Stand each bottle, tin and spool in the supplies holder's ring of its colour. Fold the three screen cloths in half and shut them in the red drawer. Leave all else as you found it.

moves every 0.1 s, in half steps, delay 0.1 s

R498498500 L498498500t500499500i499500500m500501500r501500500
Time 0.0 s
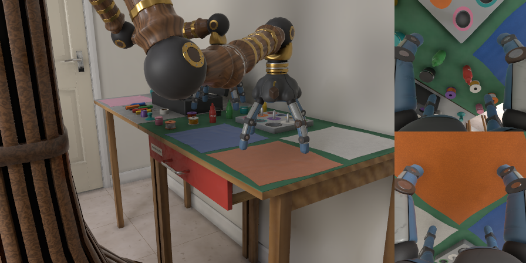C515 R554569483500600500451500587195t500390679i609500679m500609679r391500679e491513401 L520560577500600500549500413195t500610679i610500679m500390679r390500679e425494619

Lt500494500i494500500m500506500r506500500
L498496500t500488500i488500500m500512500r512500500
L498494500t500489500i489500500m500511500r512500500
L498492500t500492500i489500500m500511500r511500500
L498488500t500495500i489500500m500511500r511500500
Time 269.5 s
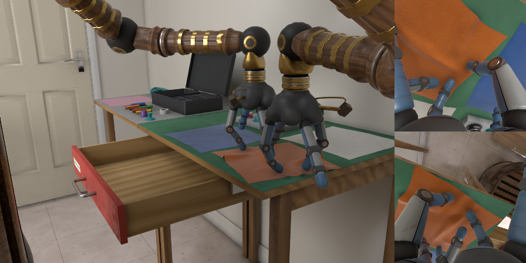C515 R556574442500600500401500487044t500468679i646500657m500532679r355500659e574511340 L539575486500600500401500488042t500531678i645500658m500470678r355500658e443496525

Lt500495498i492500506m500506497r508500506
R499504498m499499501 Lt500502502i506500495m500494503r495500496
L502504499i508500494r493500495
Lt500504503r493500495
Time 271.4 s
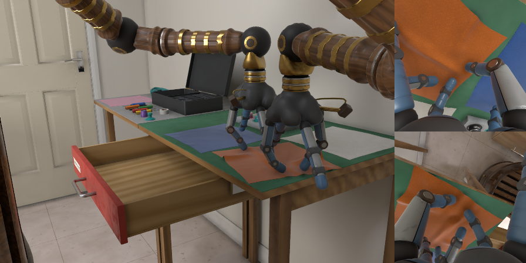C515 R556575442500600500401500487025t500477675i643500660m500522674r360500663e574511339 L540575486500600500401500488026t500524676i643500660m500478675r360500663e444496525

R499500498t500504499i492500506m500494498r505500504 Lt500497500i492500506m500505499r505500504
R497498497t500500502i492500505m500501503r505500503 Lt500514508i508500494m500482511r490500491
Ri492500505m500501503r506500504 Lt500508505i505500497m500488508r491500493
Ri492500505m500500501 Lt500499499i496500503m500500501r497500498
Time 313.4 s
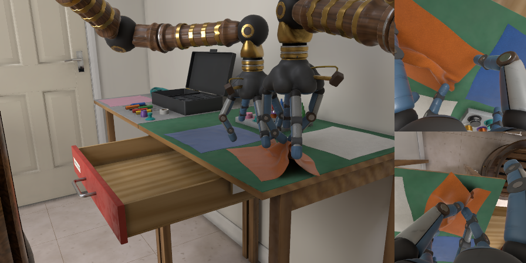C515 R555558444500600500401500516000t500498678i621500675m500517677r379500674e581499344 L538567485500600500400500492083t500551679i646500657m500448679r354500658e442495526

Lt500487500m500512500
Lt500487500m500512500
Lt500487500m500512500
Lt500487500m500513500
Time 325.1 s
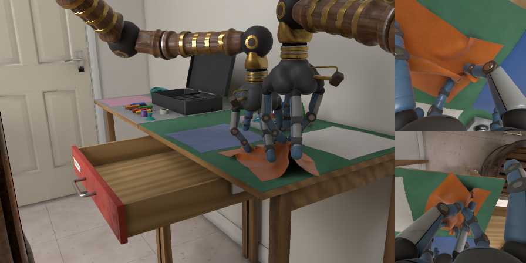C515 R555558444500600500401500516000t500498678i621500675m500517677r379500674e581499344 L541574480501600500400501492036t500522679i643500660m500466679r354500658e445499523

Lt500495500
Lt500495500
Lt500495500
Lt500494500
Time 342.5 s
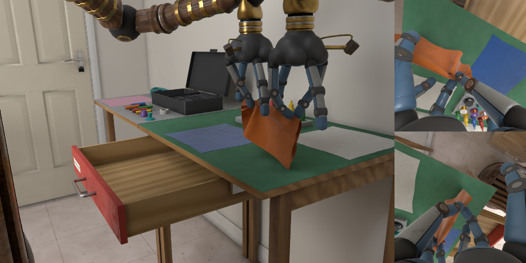C515 R557543445500600500401500484000t500498677i616500677m500516677r384500677e589482346 L536543481500600500401500485000t500497678i616500677m500478677r384500677e445487529

R484488503 L484490503e492482509
R478484505 L477488506e487470516
R471484509 L469484510e478462521
R463484512 L462484513e468472518
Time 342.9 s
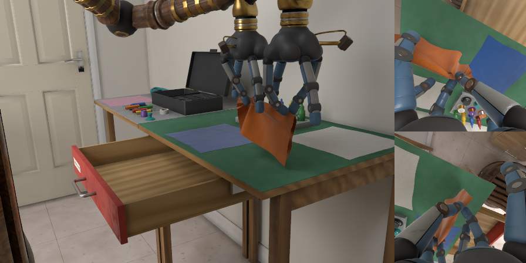C515 R554541446500600500401500484000t500498677i616500677m500516677r384500677e589482348 L533541482500600500401500485000t500497678i616500677m500478677r384500677e442483531

R457484514 L454488517e459488513
R449488516 L450492518
R446490519e494490543 L446492519
R443492521e499466550 L441496520
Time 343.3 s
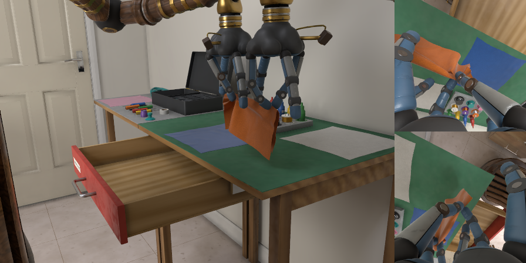C515 R544538450500600500401500484000t500498677i616500677m500516677r384500677e588481355 L522539486501600500401501485000t500497678i616500677m500478677r384500677e432479535

R440494521e496468552 L440498521
R440498521e489490550 L439500524
R440498521 L439500524
R443498521 L440500521
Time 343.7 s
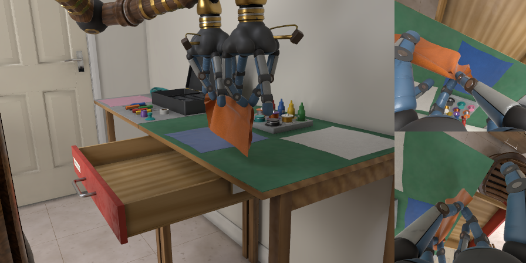C515 R531537456501600500401501484000t500498677i616500677m500516677r384500677e587476367 L509539492501600500401501485000t500497678i616500677m500478677r384500677e418480537

R441498520 L441502520
R441498520 L440502521e435494497
R440498521 L440500521e434492495
R440498521 L441500523e437490492
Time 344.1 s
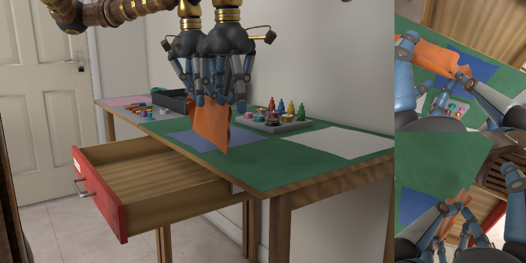C515 R518537461500600500401500484000t500498677i616500677m500516677r384500677e582477378 L496539498501600500401501485000t500497678i616500677m500478677r384500677e402480537

R441500520 L441502523
R443498521 L440500521
R441498520 L441500520
R441500520 L441504523501498502500
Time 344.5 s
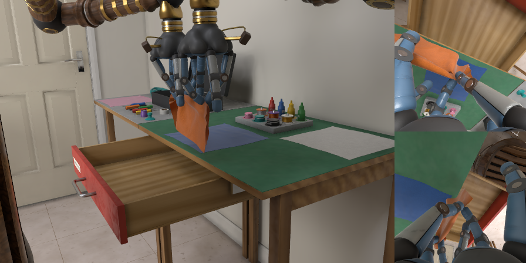C515 R505537467500600500401500484000t500498677i616500677m500516677r384500677e576478390 L483540503501600500401501485000t500497678i616500677m500478677r384500677e385478535

R441504523 L442508524
R442506524e464500548 L443510526
R446512526e464498545 L446514526
R450518528 L450522528
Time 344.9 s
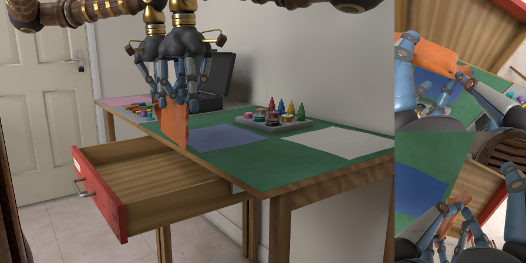C515 R492538473500600500401500484000t500498677i616500677m500516677r384500677e568478401 L470542509501600500401501484000t500497678i616500677m500478677r384500677e370478530

R456526528 L458530527
R463536525 L465538526
R474542519 L475542520
R482546512 L482546512
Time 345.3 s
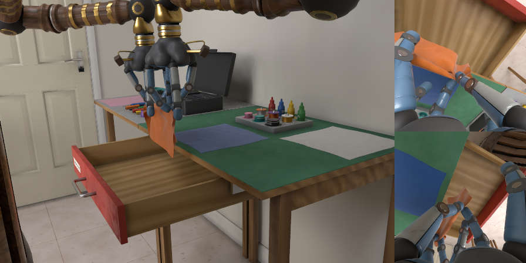C515 R483545480500600499401500484000t500498677i616500677m500516677r384500677e560481409 L462550516500600500401500484000t500497678i616500677m500478677r384500677e359479524

R489546506 L489544506e491512489
R494542502 L494540502
R498534501 L497532500
R499526498 L499526498
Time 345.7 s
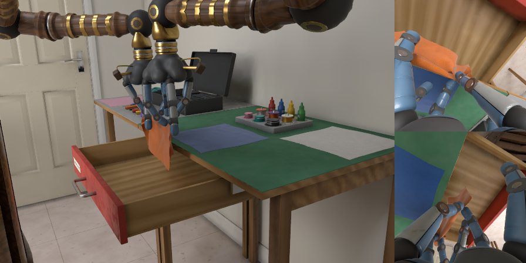C515 R481555482500600499401500484000t500498677i616500677m500516677r384500677e556485410 L460560518500600500401500484000t500497678i616500677m500478677r384500677e356482521

R500516497 L499518498
R500510497 L499510498
R500504497
hold
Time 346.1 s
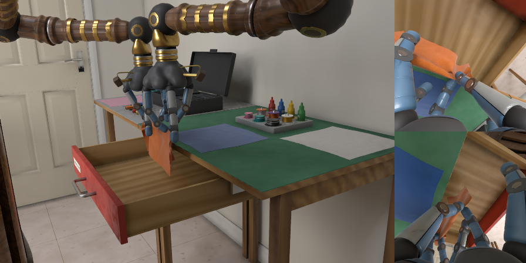C515 R481559482500600500401500484000t500498677i616500677m500516677r384500677e556488409 L459564518500600500401500484000t500497678i616500677m500478677r384500677e356484520

L499498496
hold
L500498497
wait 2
R502498496 L502498496
hold
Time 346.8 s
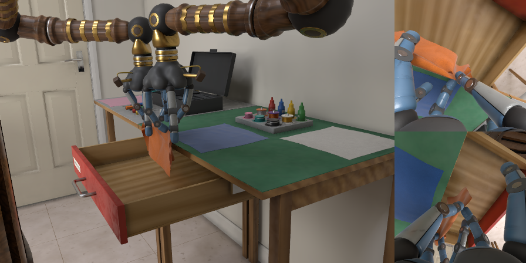C515 R481559482500600500401500484000t500498677i616500677m500516677r384500677e556488409 L460564518500600500401500484000t500497678i616500677m500478677r384500677e356484520

hold
hold
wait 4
R500502497 L502500499
R503504497 L503502500
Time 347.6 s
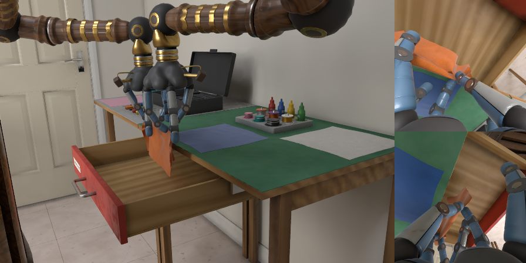C515 R481559482500600500401500484000t500498677i616500677m500516677r384500677e556488409 L460564518500600500401500484000t500497678i616500677m500478677r384500677e356484520

R506508501 L506504501
R508510504 L506508501
R510514502e500500500 L506514501
R510518502e502502499 L506516501
